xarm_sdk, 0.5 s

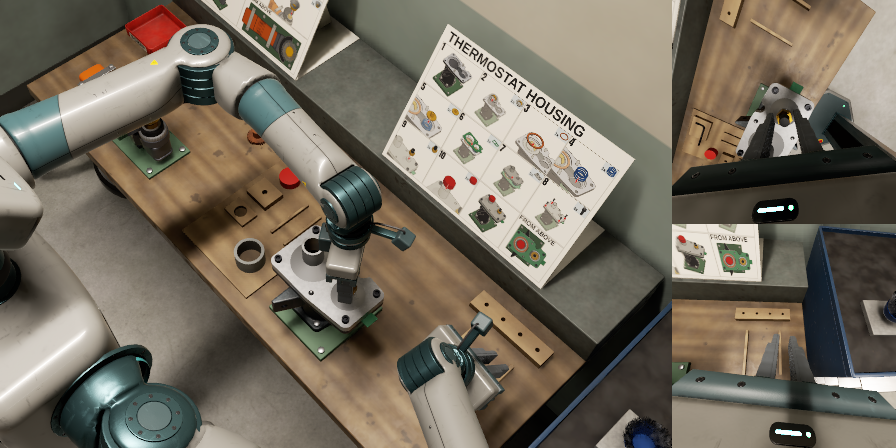R 581 -406 990, 62 -11 -78, -18 -98 0, 18. L 490 -153 1050, 0 0 -100, -83 -56 0, 36. Base. Camera 32 -588 2234, 38 38 -84, 71 -70 0
right.set_servo_cartesian([581.1, -405.6, 990.1, -179.9, -38.9, -10.6])
right.set_gripper_position(117)
left.set_servo_cartesian([489.7, -152.7, 1050.1, -180.0, 0.0, -56.2])
left.set_gripper_position(240)
base.move(0.0, 0.0, 0.0)

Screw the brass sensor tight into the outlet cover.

right.set_servo_cartesian([581.0, -405.7, 990.0, -179.8, -38.9, -10.7])
left.set_servo_cartesian([490.1, -153.0, 1050.1, -179.9, -0.1, -97.3])
left.set_gripper_position(94)
base.move(0.0, -0.2, 0.0)
